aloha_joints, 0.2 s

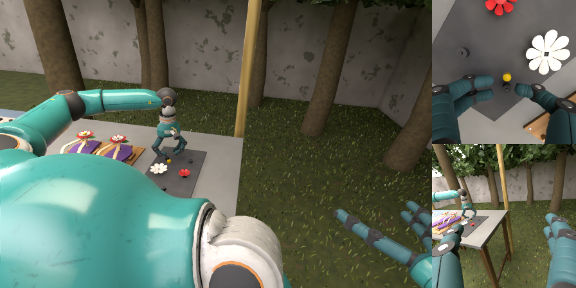R joints 1 30 98 128 129 -88 67, 232 -453 256, 87 48 -7, 48 -88 -8, 126, tips 0 -75 146, 12 74 147, -12 74 147. L joints 105 53 -70 86 -91 90 -165, 571 133 34, 0 -1 -100, -75 67 -1, 29, tips 0 24 129, 12 -23 130, -12 -23 130. Torso joints 381. Base. Camera -135 -252 551, 83 23 -50, 30 -95 6
[1.832, 0.918, -1.215, 1.504, -1.588, 1.570, -2.882, 0.23, 0.000, 0.024, 0.129, 0.012, -0.023, 0.130, -0.012, -0.023, 0.130, 0.022, 0.519, 1.702, 2.240, 2.245, -1.542, 1.166, 1.00, 0.000, -0.075, 0.146, 0.012, 0.074, 0.147, -0.012, 0.074, 0.147, 0.381, 0.000, 0.000, 0.000]

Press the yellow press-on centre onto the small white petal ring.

[1.814, 0.911, -1.227, 1.503, -1.606, 1.559, -2.880, 0.24, 0.000, 0.024, 0.129, 0.012, -0.023, 0.130, -0.012, -0.023, 0.130, 0.022, 0.519, 1.702, 2.240, 2.245, -1.541, 1.166, 1.00, 0.000, -0.075, 0.146, 0.012, 0.074, 0.147, -0.012, 0.074, 0.147, 0.381, 0.000, 0.000, 0.000]
